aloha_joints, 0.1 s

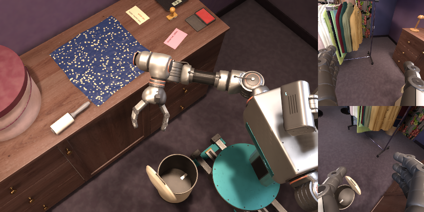R joints 80 35 -23 89 -93 96 -117, 591 -176 1132, 45 69 -56, 89 -37 25, 92, tips 0 -59 145, 23 51 146, 0 51 146, -23 51 146. L joints 112 113 -30 135 -72 85 -59, 259 421 1166, 96 4 -26, 4 -100 0, 126, tips 0 76 145, 23 -74 147, 0 -74 147, -23 -74 147. Torso joints 484. Base. Camera 733 273 2230, -17 -42 -89, -94 34 2
[1.949, 1.977, -0.523, 2.350, -1.264, 1.476, -1.022, 1.00, 0.000, 0.076, 0.145, 0.023, -0.074, 0.147, 0.000, -0.074, 0.147, -0.023, -0.074, 0.147, 1.391, 0.603, -0.397, 1.559, -1.623, 1.669, -2.045, 0.73, 0.000, -0.059, 0.145, 0.023, 0.051, 0.146, 0.000, 0.051, 0.146, -0.023, 0.051, 0.146, 0.484, 0.000, 0.000, 0.000]

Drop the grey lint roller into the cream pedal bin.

[1.948, 1.977, -0.523, 2.349, -1.264, 1.476, -1.022, 1.00, 0.000, 0.076, 0.145, 0.023, -0.074, 0.147, 0.000, -0.074, 0.147, -0.023, -0.074, 0.147, 1.431, 0.641, -0.460, 1.517, -1.704, 1.710, -2.048, 0.58, 0.000, -0.051, 0.145, 0.023, 0.038, 0.146, 0.000, 0.038, 0.146, -0.023, 0.038, 0.146, 0.484, 0.000, 0.000, 0.000]
